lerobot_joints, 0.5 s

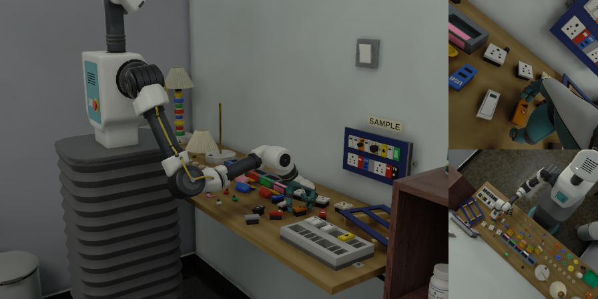R joints 6 25 97 22 -65 6, 481 -375 30, 0 0 -100, 100 -4 0, 61, tips 15 9 124, 24 85 125, 6 85 125, -10 40 66, -21 39 59. Torso joints 437. Base. Camera -558 -1602 682, 50 83 -27, 86 -52 -1
{"j1.pos": 6.1, "j2.pos": 25.5, "j3.pos": 97.0, "j4.pos": 22.1, "j5.pos": -65.4, "j6.pos": 6.0, "grip.pos": 64, "thumb_x.pos": 14.6, "thumb_y.pos": 8.9, "thumb_z.pos": 124.4, "index_x.pos": 23.6, "index_y.pos": 85.2, "index_z.pos": 125.3, "middle_x.pos": 6.1, "middle_y.pos": 85.0, "middle_z.pos": 125.1, "ring_x.pos": -9.8, "ring_y.pos": 40.5, "ring_z.pos": 66.0, "little_x.pos": -21.2, "little_y.pos": 38.8, "little_z.pos": 59.4, "t1.pos": 436.7, "forward.pos": 0.0, "left.pos": 0.0, "turn_left.pos": 0.0}

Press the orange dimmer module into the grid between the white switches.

{"j1.pos": 6.1, "j2.pos": 25.4, "j3.pos": 97.0, "j4.pos": 22.1, "j5.pos": -65.4, "j6.pos": 6.0, "grip.pos": 50, "thumb_x.pos": 14.6, "thumb_y.pos": 16.0, "thumb_z.pos": 124.5, "index_x.pos": 23.6, "index_y.pos": 76.7, "index_z.pos": 125.3, "middle_x.pos": 6.1, "middle_y.pos": 76.5, "middle_z.pos": 125.1, "ring_x.pos": -9.8, "ring_y.pos": 40.5, "ring_z.pos": 66.2, "little_x.pos": -21.1, "little_y.pos": 38.9, "little_z.pos": 58.7, "t1.pos": 436.7, "forward.pos": 0.0, "left.pos": 0.0, "turn_left.pos": 0.0}
